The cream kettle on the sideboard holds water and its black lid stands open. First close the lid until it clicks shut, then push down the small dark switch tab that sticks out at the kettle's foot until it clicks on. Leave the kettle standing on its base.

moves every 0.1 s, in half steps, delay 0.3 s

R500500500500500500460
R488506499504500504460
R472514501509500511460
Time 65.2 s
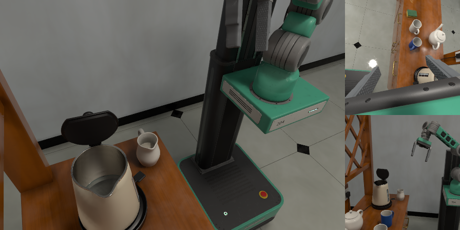C543 R537557360503584446432462437110e590543431

R454524500515500517500
R440530499519502525460
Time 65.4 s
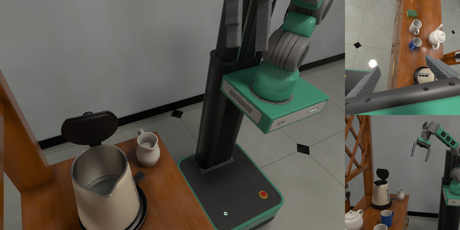C543 R537557360503584446432462437110e590543431

R432532500523500529460
R432532500523500529460
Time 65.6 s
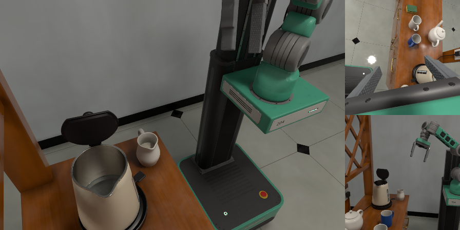C543 R535558360500586449433462436105e590543431

R430532500523500529460
R428532500523498529460
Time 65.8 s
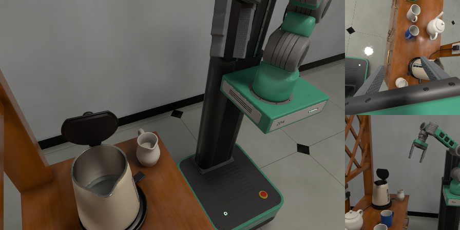C543 R528561360493589455436461434087e589543429

R428532498523498529460e502510500
R426532500522498531460e504510500
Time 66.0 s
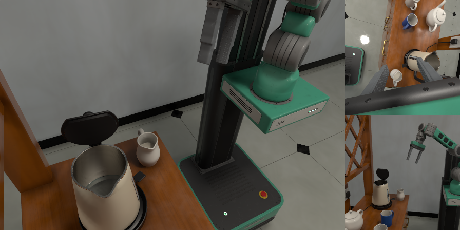C543 R521565360484591462441461430069e587543427

R428530500520498531460
R422534498520498531467
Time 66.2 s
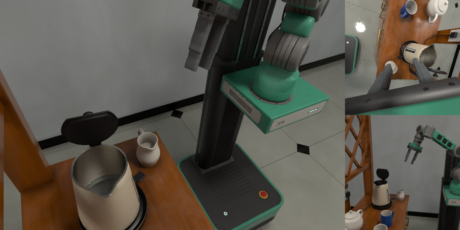C543 R512569360473592472446461425046e586544424

R420534496518498533500
R420532498518500533500
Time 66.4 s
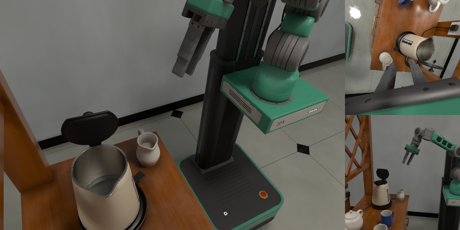C543 R504572360463591479451462422028e587545425

R416534498516500535500
R410536495514500535500e494528496
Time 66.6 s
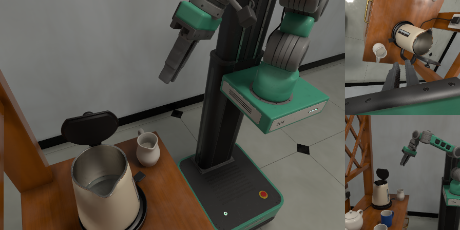C543 R498575359457589484454463419015e585546423

R408536497508498534500e498518506
R410534495502498534500
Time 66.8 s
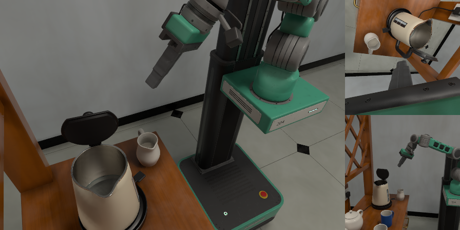C543 R487580359444583491460464416000e584549421

R426530494496498530500
R450520493491496522500
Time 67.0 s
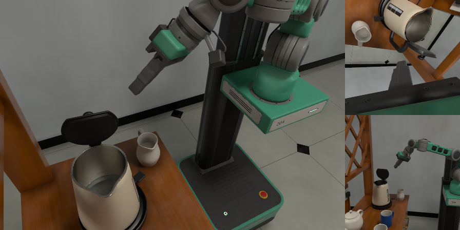C543 R478584359435576495464463414000e583551420

R472510497491496514500
Re505464512
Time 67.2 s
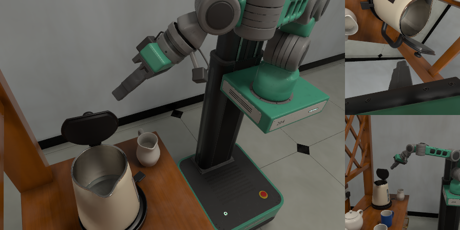C543 R469587358427568494469460414000e583553420

R498500498498500502500
hold
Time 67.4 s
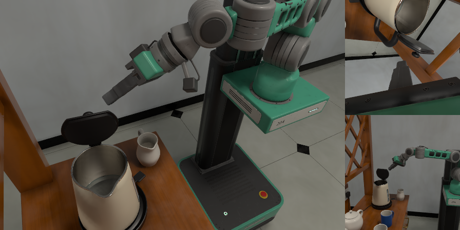C543 R464589358423563491473455415000e583556421

hold
R500502492
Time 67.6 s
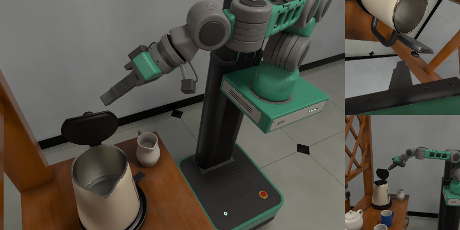C543 R464589357422562490474454415000e583557422

R505506476
R512510461
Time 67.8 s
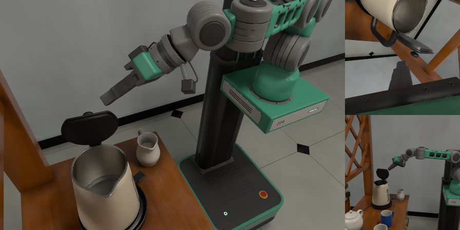C543 R464589357422562490474454415000e583557422

R517512449
R517514445
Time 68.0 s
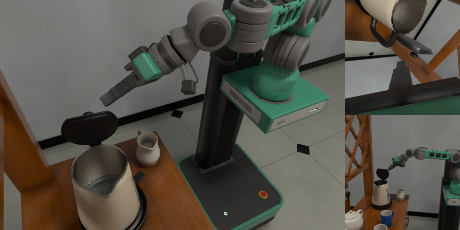C543 R464590356422562490474454415000e583557422

R517514445
R519518447
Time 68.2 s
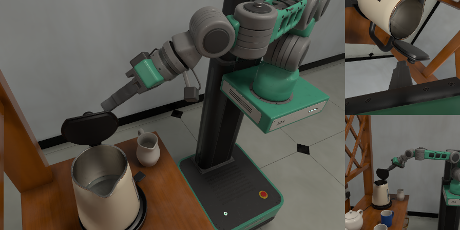C543 R465591351422562490474454415000e582557420

R519524449
R516532455
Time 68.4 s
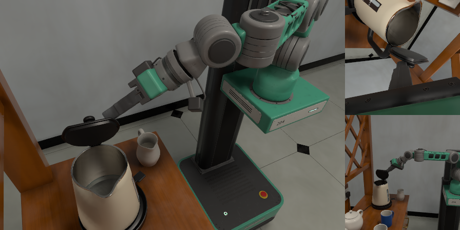C543 R466592347422562490474454415000e581557416

R514540461
R512542471
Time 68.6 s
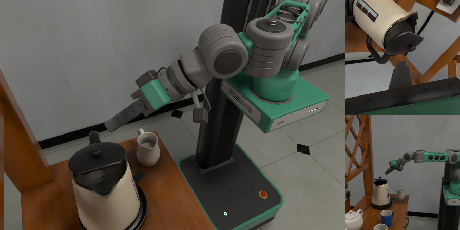C543 R468594341422562490474454415000e580557413

R509538478
R505532488
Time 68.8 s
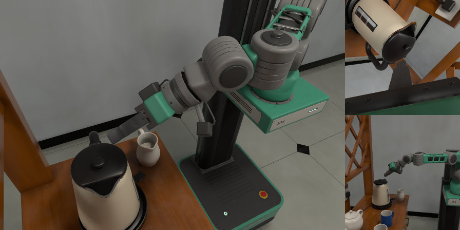C543 R471598335422562491474454415000e580558410

R502530494
R502526494
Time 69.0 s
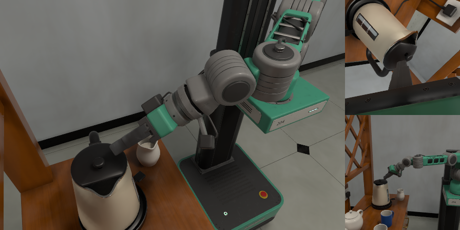C543 R472603332422562491474454415000e580560407

R502522494
R502518496
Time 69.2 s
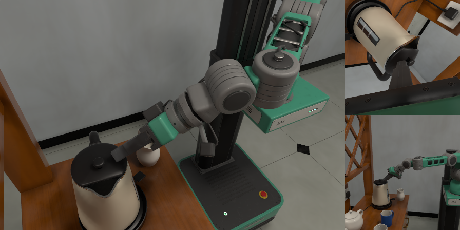C543 R472606331422562490474454415000e580561407

hold
hold
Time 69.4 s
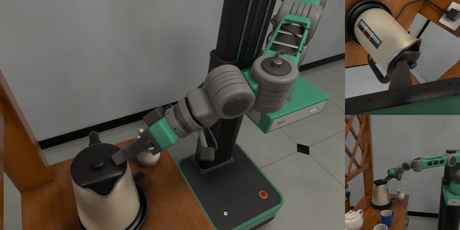C543 R472608331421561490474453415000e579562406

R502512498
R504500502
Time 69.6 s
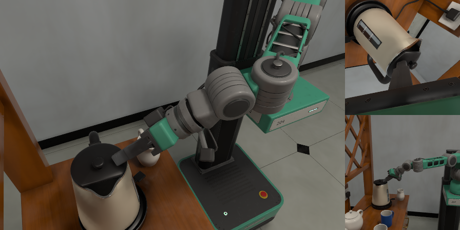C543 R472608331421561490474453416000e579562406

R507486512502500496500
R516480541506502496500
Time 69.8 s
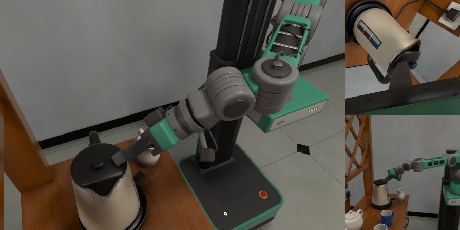C543 R472608331421561490474453416000e580562406

R524484569510506497500
R528518580516510495500
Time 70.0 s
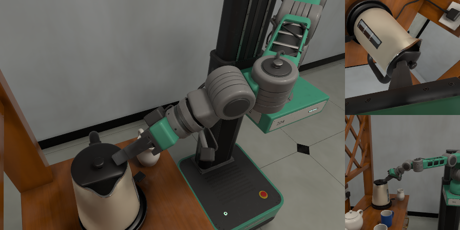C543 R472608331421561490474454415000e580562407

R524554575520512495500
R517584559524514495500
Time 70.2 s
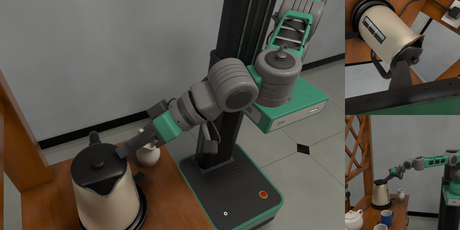C543 R474605336422562493473456414000e581560409

R512596543524516493500
R507604526522514493500
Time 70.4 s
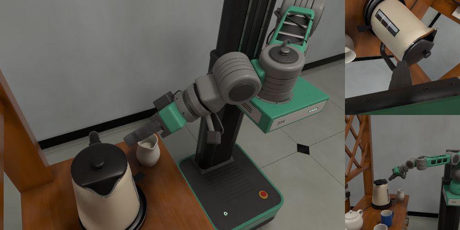C543 R478608345423564499469462413000e583559412

R503602516520512495500
R501594510516510497500
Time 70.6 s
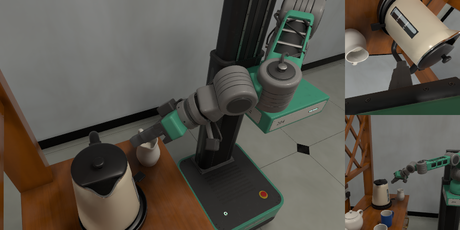C543 R479618351424565509464470412000e583560412

R500586502510508497500
R496566496504504498500
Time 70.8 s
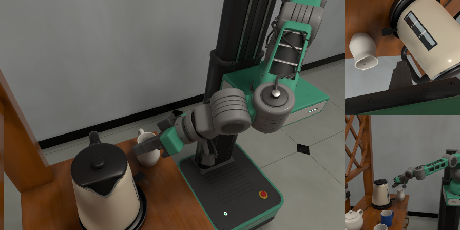C543 R479626352426565516460476411000e581563407

R496552498
R498540498
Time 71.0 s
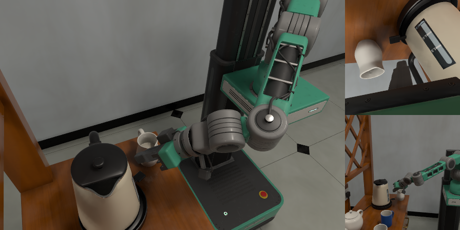C543 R480639354428565524456483412000e579567401

R498530498
R500522498
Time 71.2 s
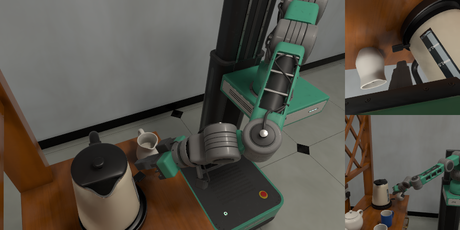C543 R479644353429565525455484412000e577571398

R500518500
R500518500
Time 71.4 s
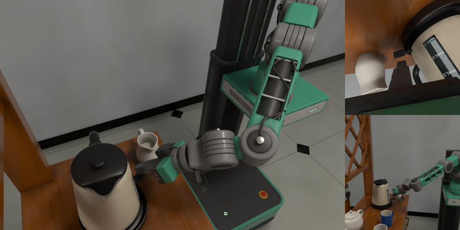C543 R479649353429565525455484412000e577573397

R500518500
R500516500
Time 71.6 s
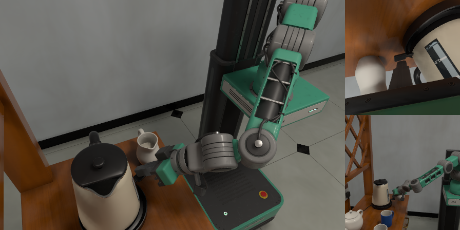C543 R479651353429565525455484412000e576574397

R500520500
R500514500
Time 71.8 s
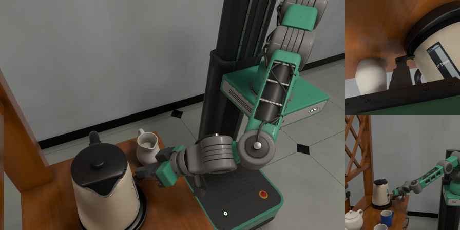C543 R479653353429565525455484412000e576574396

hold
hold
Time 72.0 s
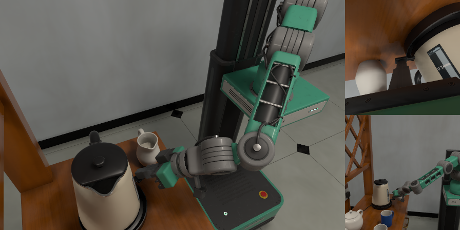C543 R479655353428565525455484412000e576575396

R504484498
R510462497500498500540
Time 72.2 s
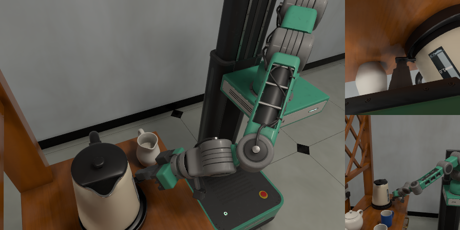C543 R479655353428565525455484412000e576576396

R522432491500492500540
R539416486500488500540
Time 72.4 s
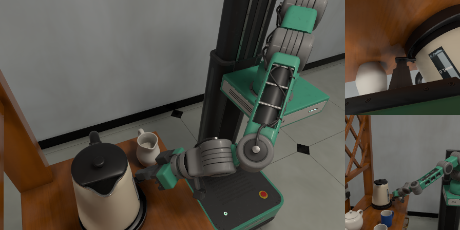C543 R479655353428565525455484412000e576576396

R553408477500484500540
R561412475502482500540
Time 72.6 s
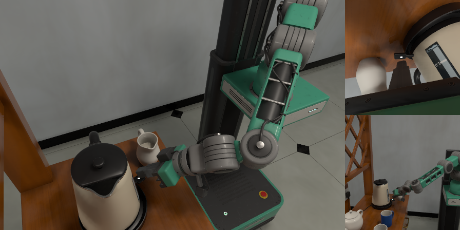C543 R480650352428565524456484412000e577574397

R565418475502482500540
R563428475500484498540
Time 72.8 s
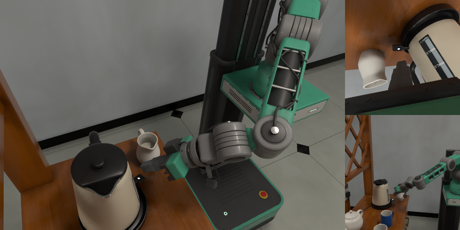C543 R484643351427565521459484410000e580569400

R549448481500488498540
R533468486500494500540
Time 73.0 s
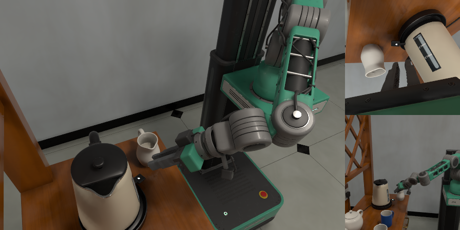C543 R492631348425565515467484407021e584564404

R516486493500498500540
R506494498500500500540
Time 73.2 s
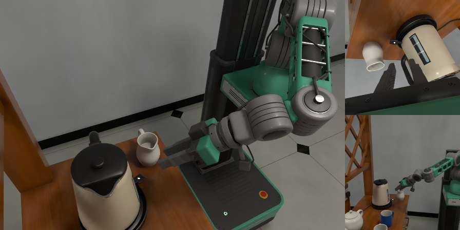C543 R497626346425565512472484405035e588560408

R500498500500500500540
R498500500500500500539
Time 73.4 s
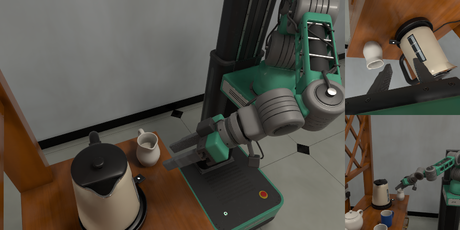C543 R501622344425565509475484405053e589558410

Re498488494
hold
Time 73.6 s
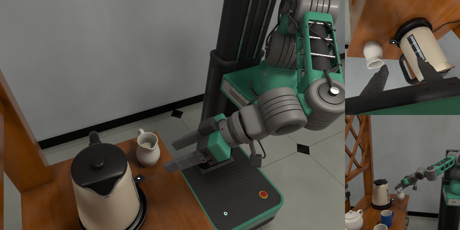C543 R501621344425565509475484405075e590558410

hold
hold
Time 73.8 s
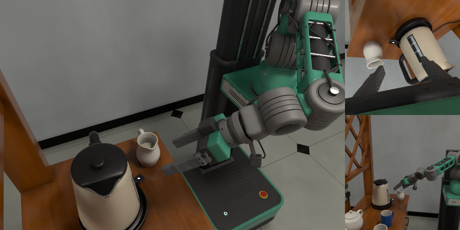C543 R501621344425565509475484405093e590558410

hold
hold
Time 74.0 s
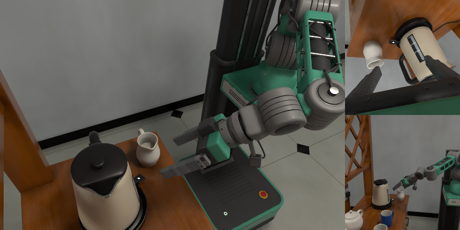C543 R501621344425565509475484405110e590557410

hold
hold
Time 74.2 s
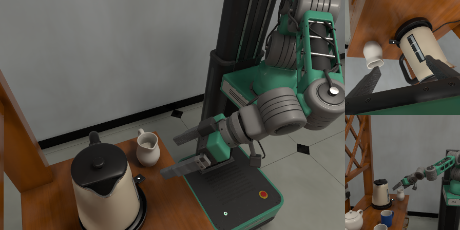C543 R501621344425565509475484405110e590557410

hold
hold
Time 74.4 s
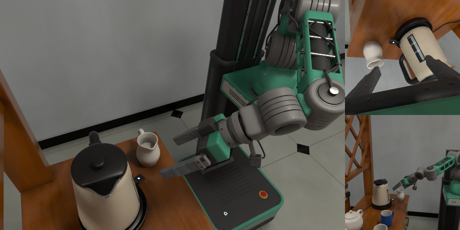C543 R501621344425565509475484405110e590557410

hold
hold
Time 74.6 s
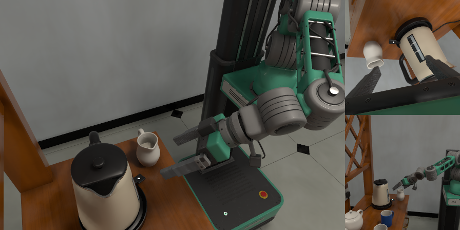C543 R501621344425565509475484405110e590557410

hold
hold
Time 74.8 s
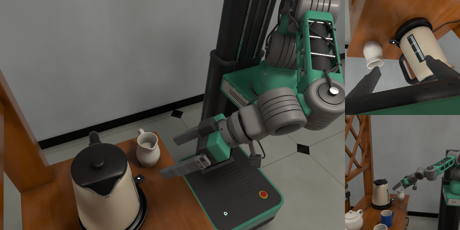C543 R501621344425565509475484405110e590557410

done
